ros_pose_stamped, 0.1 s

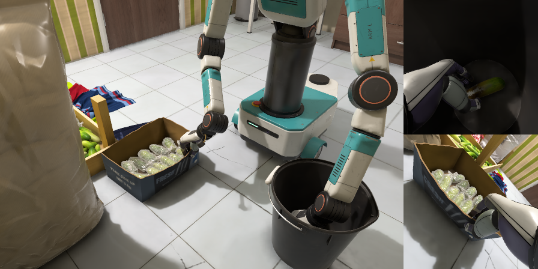R 424 -142 108, 0 0 -100, 25 -97 0, 7, tips 15 43 121, 21 63 123, 4 65 123, -13 64 119, -27 75 108. L 386 361 47, -9 27 -96, -3 96 27, 46, tips 15 -17 122, 21 -78 123, 4 -78 123, -12 -78 119, -28 -80 107. Camera 1021 514 883, -57 -56 -60, -70 71 0
right_pose: {position: {x: 0.4236, y: -0.1424, z: 0.1079}, orientation: {x: -0.992, y: -0.124, z: 0.000, w: 0.000}}
right_gripper: {position: 0.0065}
right_thumb: {thumb_x: 0.0152, thumb_y: 0.0427, thumb_z: 0.1211}
right_index: {index_x: 0.0212, index_y: 0.0634, index_z: 0.1227}
right_middle: {middle_x: 0.0039, middle_y: 0.0651, middle_z: 0.1230}
right_ring: {ring_x: -0.0126, ring_y: 0.0640, ring_z: 0.1192}
right_little: {little_x: -0.0272, little_y: 0.0747, little_z: 0.1076}
left_pose: {position: {x: 0.3859, y: 0.3614, z: 0.0465}, orientation: {x: 0.021, y: -0.990, z: -0.136, w: 0.043}}
left_gripper: {position: 0.0462}
left_thumb: {thumb_x: 0.0147, thumb_y: -0.0166, thumb_z: 0.1222}
left_index: {index_x: 0.0207, index_y: -0.0778, index_z: 0.1233}
left_middle: {middle_x: 0.0042, middle_y: -0.0779, middle_z: 0.1231}
left_ring: {ring_x: -0.0122, ring_y: -0.0780, ring_z: 0.1190}
left_little: {little_x: -0.0275, little_y: -0.0801, little_z: 0.1068}

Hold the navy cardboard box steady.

right_pose: {position: {x: 0.4235, y: -0.1418, z: 0.1079}, orientation: {x: -0.992, y: -0.124, z: 0.000, w: 0.001}}
right_gripper: {position: 0.0037}
right_thumb: {thumb_x: 0.0153, thumb_y: 0.0437, thumb_z: 0.1211}
right_index: {index_x: 0.0212, index_y: 0.0624, index_z: 0.1227}
right_middle: {middle_x: 0.0039, middle_y: 0.0641, middle_z: 0.1230}
right_ring: {ring_x: -0.0125, ring_y: 0.0624, ring_z: 0.1187}
right_little: {little_x: -0.0271, little_y: 0.0750, little_z: 0.1080}
left_pose: {position: {x: 0.3869, y: 0.3616, z: 0.0580}, orientation: {x: 0.021, y: -0.990, z: -0.136, w: 0.043}}
left_gripper: {position: 0.0460}
left_thumb: {thumb_x: 0.0148, thumb_y: -0.0170, thumb_z: 0.1222}
left_index: {index_x: 0.0206, index_y: -0.0779, index_z: 0.1233}
left_middle: {middle_x: 0.0042, middle_y: -0.0780, middle_z: 0.1230}
left_ring: {ring_x: -0.0122, ring_y: -0.0782, ring_z: 0.1190}
left_little: {little_x: -0.0275, little_y: -0.0793, little_z: 0.1070}
